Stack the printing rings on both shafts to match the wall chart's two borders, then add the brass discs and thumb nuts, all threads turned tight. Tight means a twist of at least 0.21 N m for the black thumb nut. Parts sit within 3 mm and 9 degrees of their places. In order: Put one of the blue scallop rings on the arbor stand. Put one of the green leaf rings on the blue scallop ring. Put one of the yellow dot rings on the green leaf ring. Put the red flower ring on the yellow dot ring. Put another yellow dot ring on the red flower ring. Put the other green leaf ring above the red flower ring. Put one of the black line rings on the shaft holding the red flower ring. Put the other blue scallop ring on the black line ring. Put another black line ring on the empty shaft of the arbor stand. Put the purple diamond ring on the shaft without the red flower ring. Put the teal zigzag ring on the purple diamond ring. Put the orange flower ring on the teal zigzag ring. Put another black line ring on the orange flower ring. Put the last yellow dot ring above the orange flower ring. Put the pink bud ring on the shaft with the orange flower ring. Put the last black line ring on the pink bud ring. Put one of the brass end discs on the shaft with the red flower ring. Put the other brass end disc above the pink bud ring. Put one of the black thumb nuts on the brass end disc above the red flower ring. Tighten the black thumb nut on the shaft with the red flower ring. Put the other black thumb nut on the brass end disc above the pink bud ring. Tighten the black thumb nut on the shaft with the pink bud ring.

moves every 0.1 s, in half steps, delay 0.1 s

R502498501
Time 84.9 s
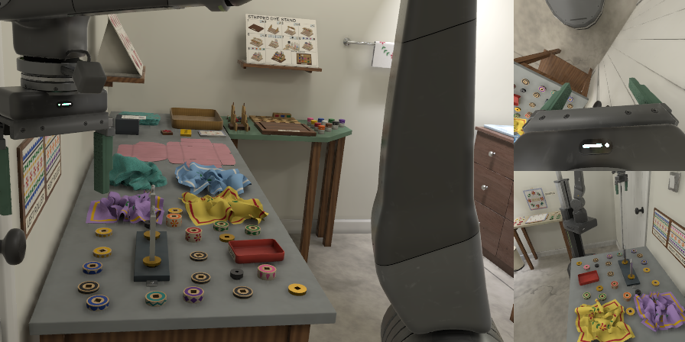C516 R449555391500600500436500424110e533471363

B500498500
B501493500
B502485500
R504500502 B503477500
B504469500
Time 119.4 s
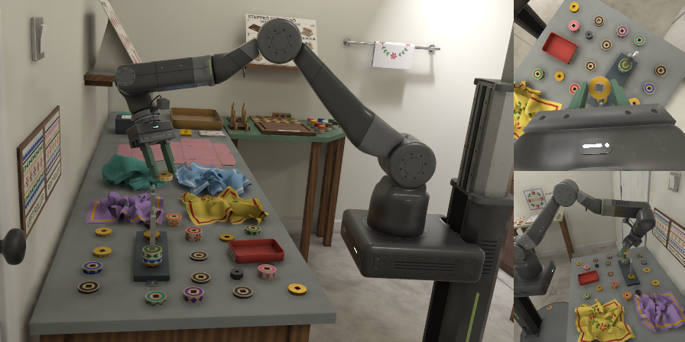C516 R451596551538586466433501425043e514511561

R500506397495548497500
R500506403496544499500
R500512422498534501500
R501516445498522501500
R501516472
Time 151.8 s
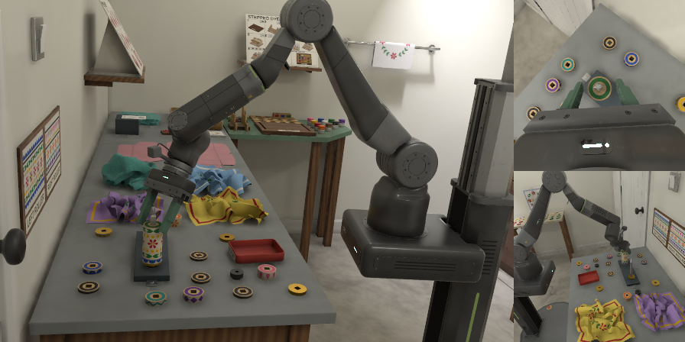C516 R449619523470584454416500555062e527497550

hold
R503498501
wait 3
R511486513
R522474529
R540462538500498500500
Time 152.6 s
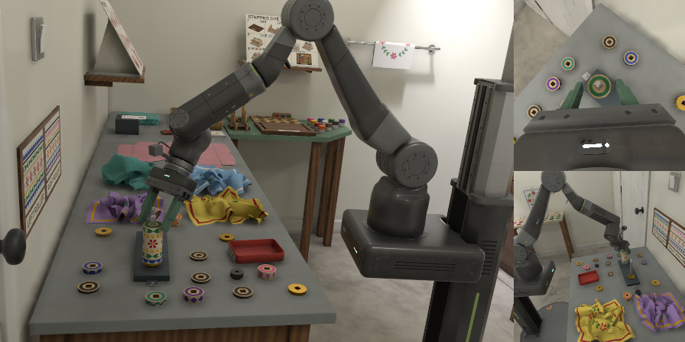C516 R451617525470584455416500555062e528497550

R555460533500496500500
R570474502500486500500
R579500470500476500500
R573532459500472500500
R561558461500474500500
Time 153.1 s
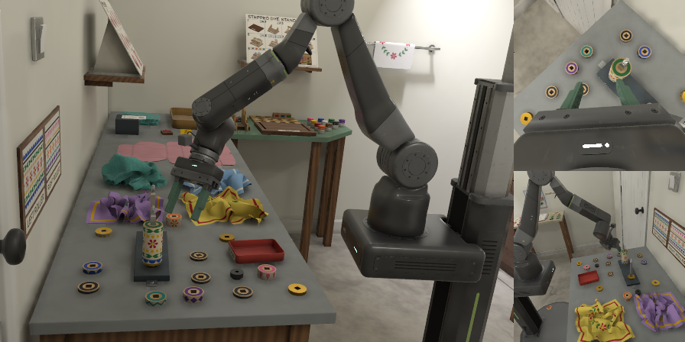C516 R468613526476584451410500544062e538488553

R549572469500476500500
R541572476499480498500
R530560484
R522546489500496500500
R513528494
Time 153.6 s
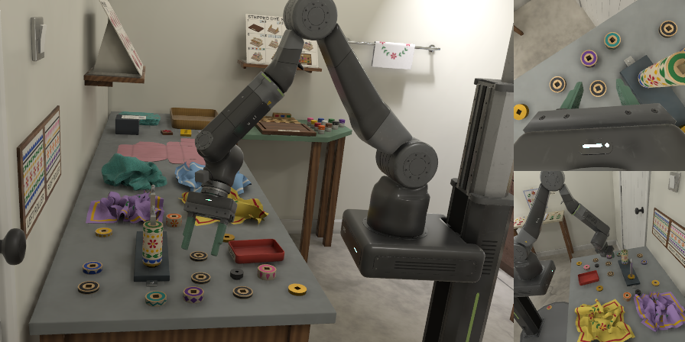C516 R479631519485584448404500528062e529496549

R506514498
hold
R501500502
hold
hold
R502514499
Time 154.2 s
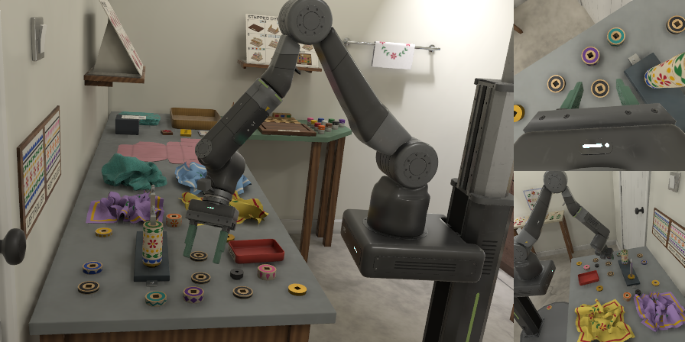C516 R479634518485584448404500528062e527498548

R502532499
R500540500
R500540500
R502532499
R503520501
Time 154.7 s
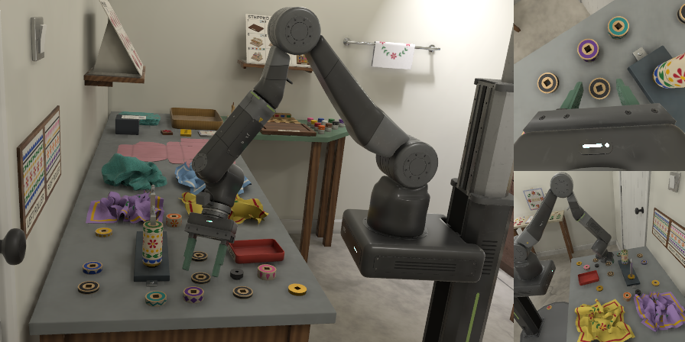C516 R479643518485584448404500528062e521504547

R503508501
hold
hold
R501500502500500500471
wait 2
R502498499
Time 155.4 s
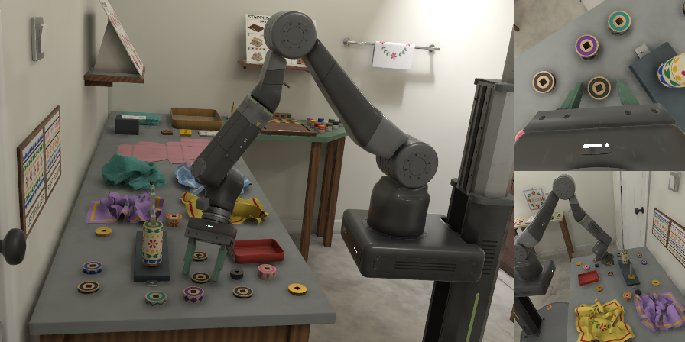C516 R479645518485584448404500528062e519507547

hold
hold
hold
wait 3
R503478501
R503454501
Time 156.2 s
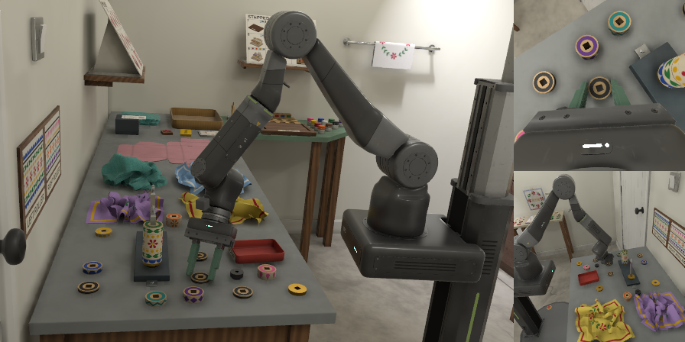C516 R479645518485584448404500528042e519506547

R498430501
R492416501
R480410504500494500500
R468412506500490500500
R460414507500488500500
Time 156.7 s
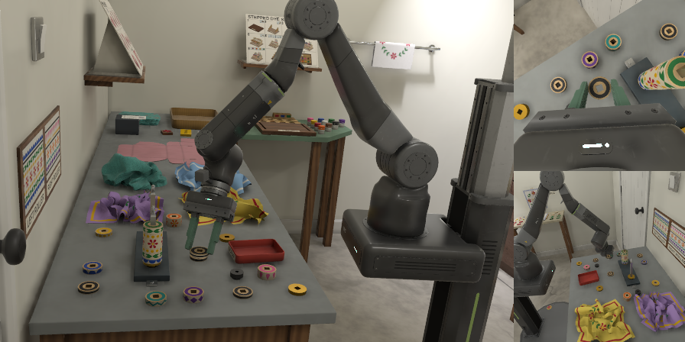C516 R477626518486584448403500526042e531494549

R458414507500488500500
R454416509500488500500
R449422510500488500500
R439440512498488501500
R430462512498486501500
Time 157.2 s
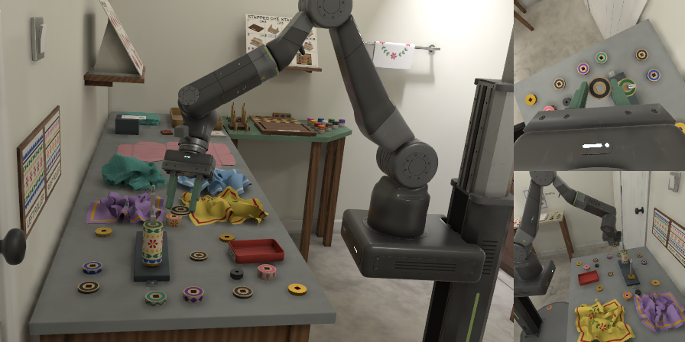C516 R464604521492584447401500515042e537489552

R439488512500490500500
R454506509501494502500
R478512505
R494510502
R502504499
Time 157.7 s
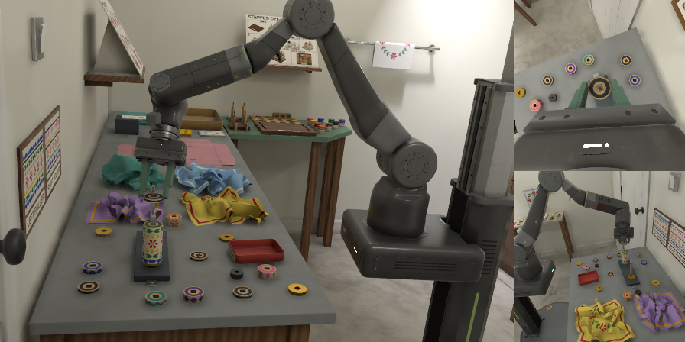C516 R450601523496584446400500507042e528496553

hold
hold
hold
R503514501
R503528501
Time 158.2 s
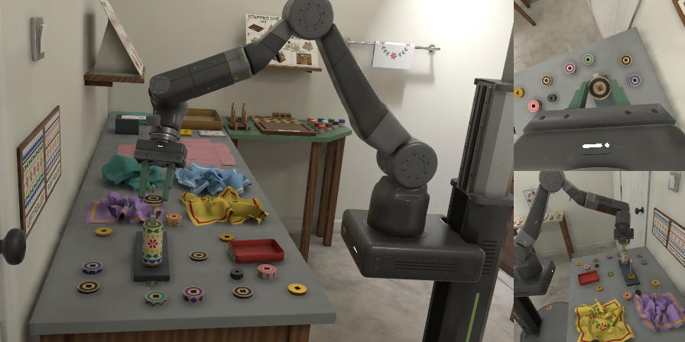C516 R450602523496584446400500507042e528496553

R503534501
R503532501
R503532501
R503532501
R502528499
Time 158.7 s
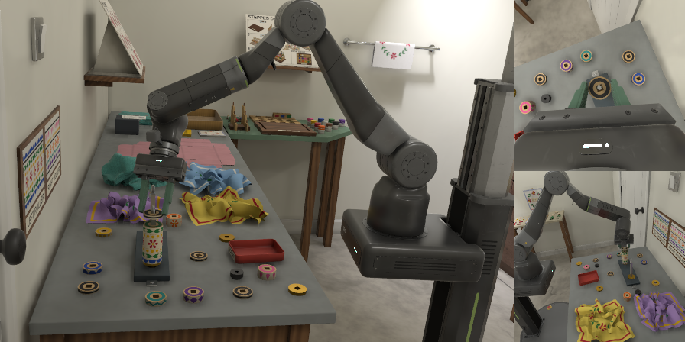C516 R450611523496584446400500507043e524500553

R502520499
R502510499
R503502501
hold
hold
R502498499500500500520
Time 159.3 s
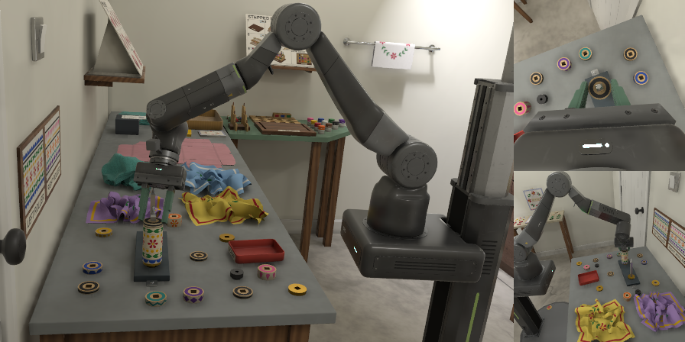C516 R450615523496584446400500507042e522502553

hold
hold
hold
hold
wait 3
R502478506
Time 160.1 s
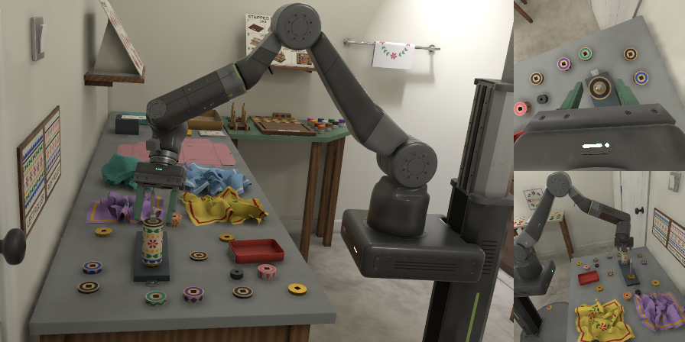C516 R450615523496584446400500507062e522502553

R501454508
R488432508
R470426504
R442454496
R420490486
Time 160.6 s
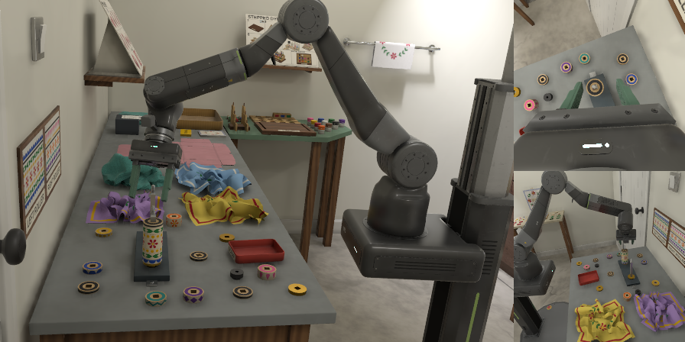C516 R445601524496584446400500507062e526498554

R417532483
R428558486
R443574487
R455582490
R461586492
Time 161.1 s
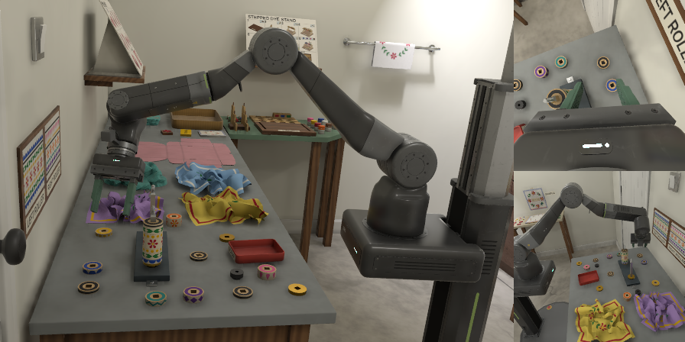C516 R425614520497584446400500507062e511516551

R464584493
R471570495
R480550496
R491528499
R497514499
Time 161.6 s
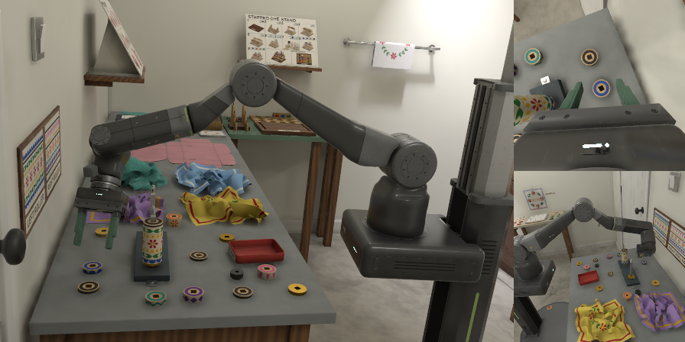C516 R417633519496584446400500507062e501535549

R502506499
hold
R503498501
hold
R503500501
R502514499
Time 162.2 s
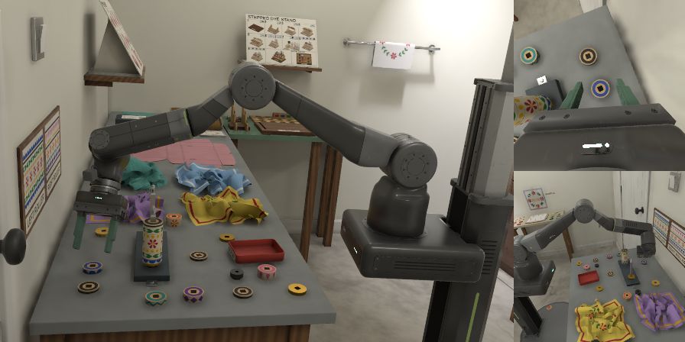C516 R417634519496584446400500507062e500536549

R502530499
R502540499
R502538499
R502530499
R500520500
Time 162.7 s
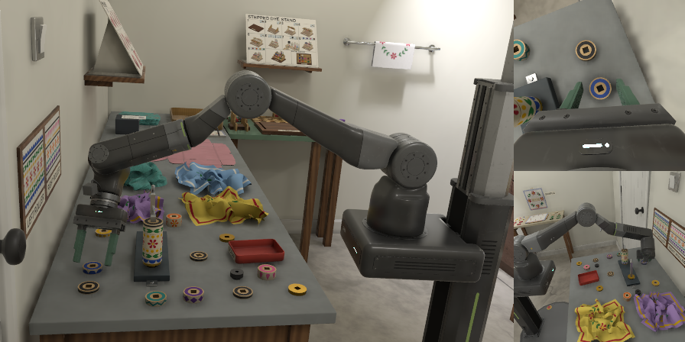C516 R417643518496584446400500507062e498542549

R503510501
R503502501
hold
hold
R502498499500500500471
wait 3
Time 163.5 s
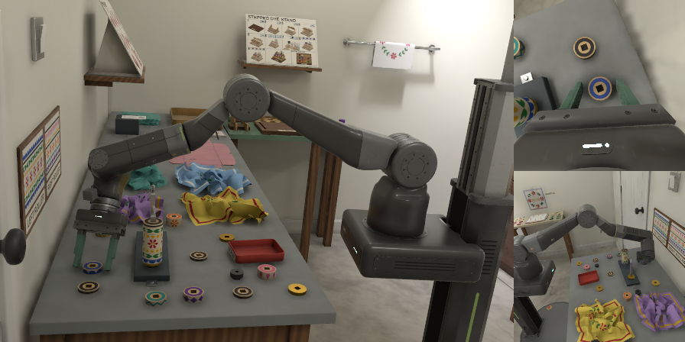C516 R417645518496584446400500507062e498543549

hold
hold
hold
hold
R503476501
R505452503
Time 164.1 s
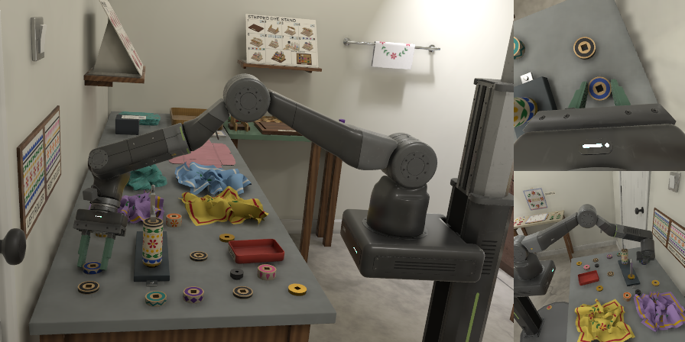C516 R417645518496584446400500507043e498543549

R514430504500502500500
R525416505
R535408505500502500500
R542410505500502500500
R544412507499502498500
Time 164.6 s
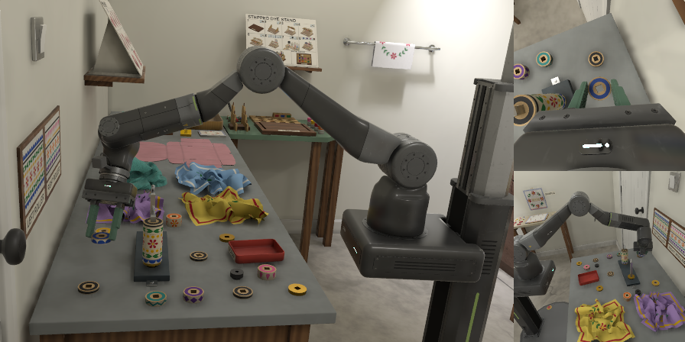C516 R423624519495584446400500509043e505527550

R546412506499502498500
R549414507500504500500
R557420509
R571440511500502500500
R577464511499502498500
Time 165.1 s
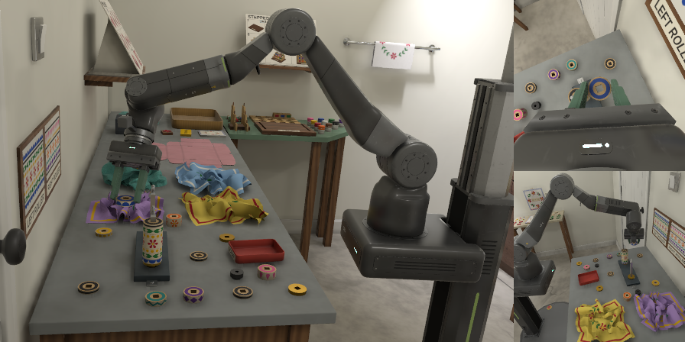C516 R437601521493584446401499512043e519505552

R568490509499502498500
R551506507
R527512504
R509510501
R502508499
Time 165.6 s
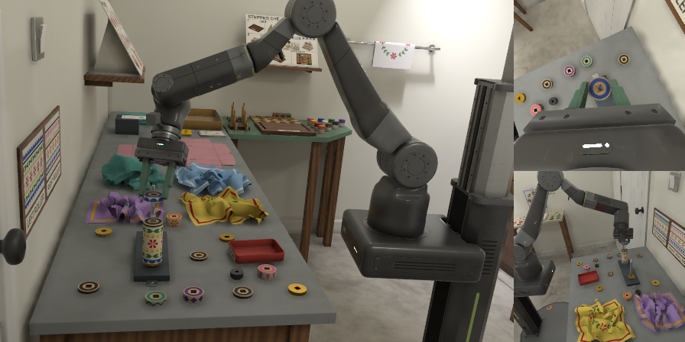C516 R450601523493584446401500513043e529495554

hold
hold
hold
R503510501
R502522499501502502500
R502528499
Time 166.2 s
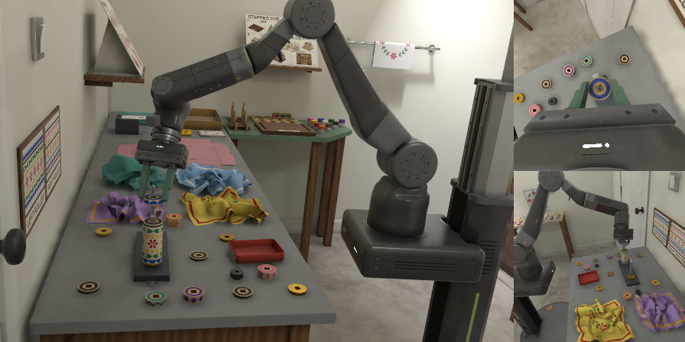C516 R450602523493584446401500513043e529496553

R502526499
R503526501
R503526501
R502522499
R502518499
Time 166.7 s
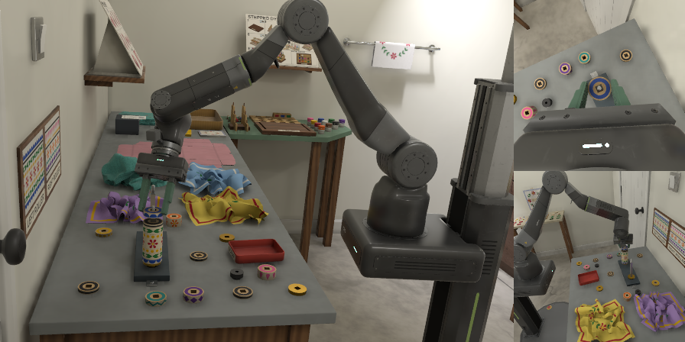C516 R450610523492584446401500514043e525499553

R503510501
hold
hold
R502498499500500500519
hold
hold
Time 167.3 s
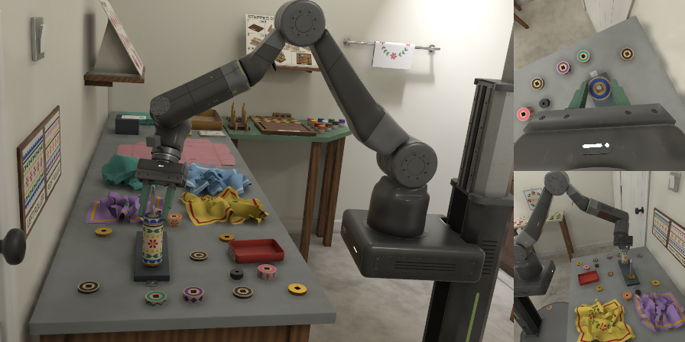C516 R450613523492584446401500514043e524500553

hold
hold
hold
R502476506
R507452508
R528436503500498500500
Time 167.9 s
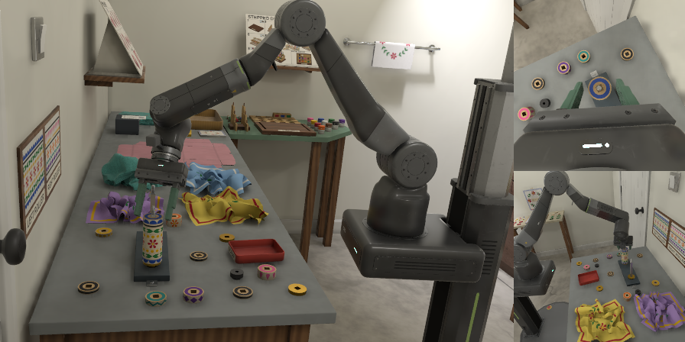C516 R450611523492584446401500514062e525499553

R553438493
R575464480500498500500
R591498470500496500500
R593526468
R589540469500496500500
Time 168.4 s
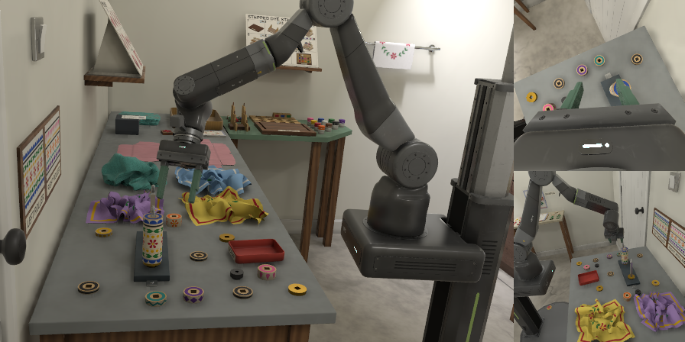C516 R466601520493584446401500512062e539488552

R585552470
R581558471499496498500
R579560472
R579560472500498500500
R576564475500496500500
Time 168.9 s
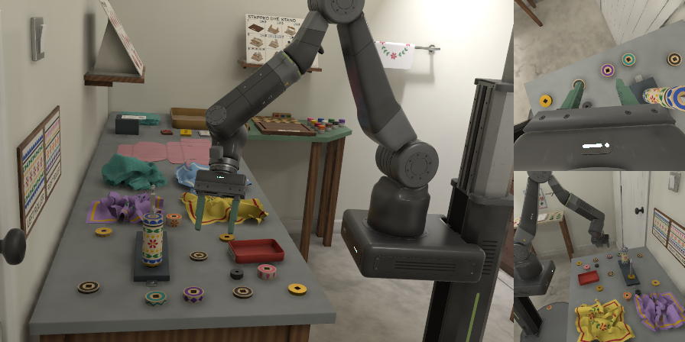C516 R488615511495584446400500509062e542487547

R568564478
R551558483
R532546489
R518530496
R506514500
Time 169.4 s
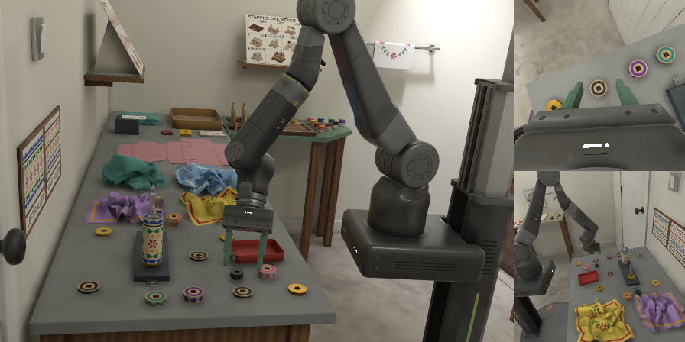C516 R504631506496584446400500508062e536493540

R501504502
R500500500
hold
hold
R503514501
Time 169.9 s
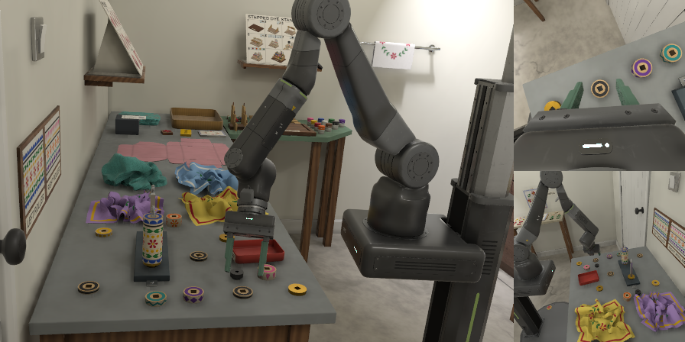C516 R504634506496584446400500507062e534494540

R503532501
R502540499
R502540499
R503532501
R503522501
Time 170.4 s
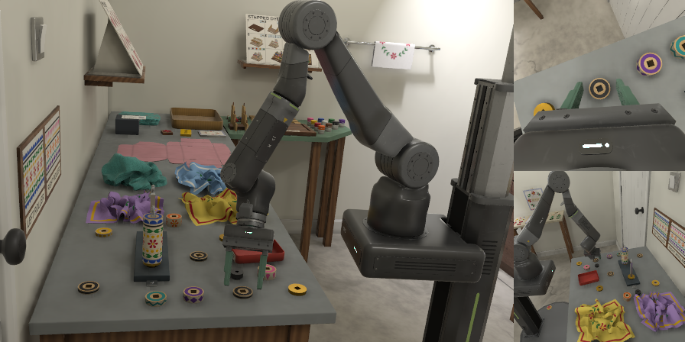C516 R505643505496584446400500507062e527500538

hold
R501502502
hold
hold
R502498499500500500471
hold
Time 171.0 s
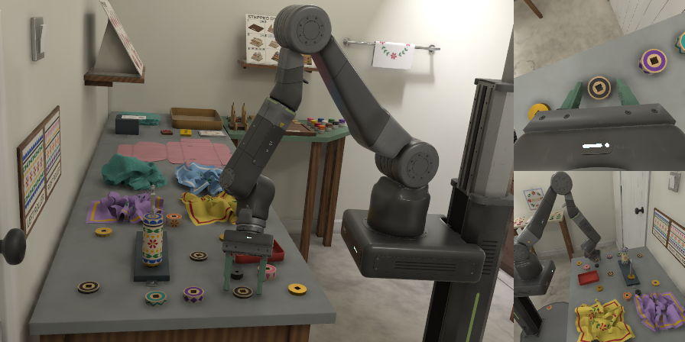C516 R505645505496584446400500507062e525503538

hold
hold
hold
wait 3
R499476504
R494454508
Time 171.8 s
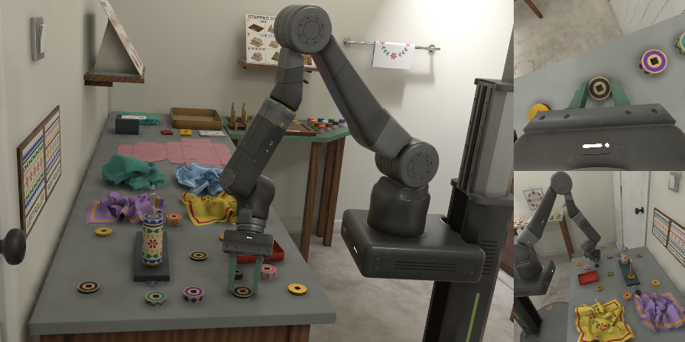C516 R505645505496584446400500507043e525503538

R478440522
R459436536
R445440550500502500500
R436448556
R435452559501502502500
